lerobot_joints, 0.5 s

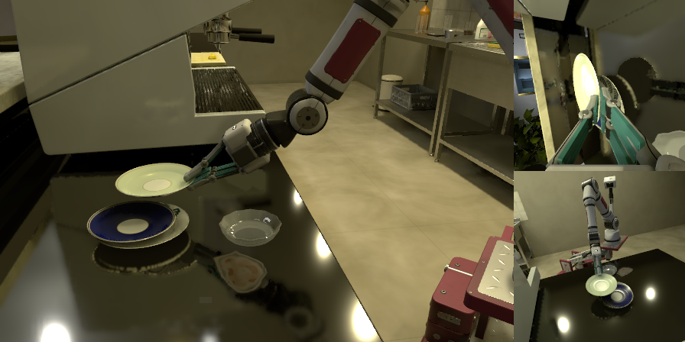R joints 102 35 24 119 -31 -26 -87, 491 -613 89, 47 -70 -54, -30 44 -84, 2. Torso joints 319. Camera 1027 -73 416, -74 -55 -38, -59 81 0
{"j1.pos": 102.2, "j2.pos": 34.5, "j3.pos": 24.1, "j4.pos": 119.0, "j5.pos": -31.2, "j6.pos": -26.1, "j7.pos": -87.4, "grip.pos": 2, "t1.pos": 318.8}

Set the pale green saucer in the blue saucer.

{"j1.pos": 98.5, "j2.pos": 35.8, "j3.pos": 25.4, "j4.pos": 119.7, "j5.pos": -29.8, "j6.pos": -27.2, "j7.pos": -90.5, "grip.pos": 0, "t1.pos": 319.8}
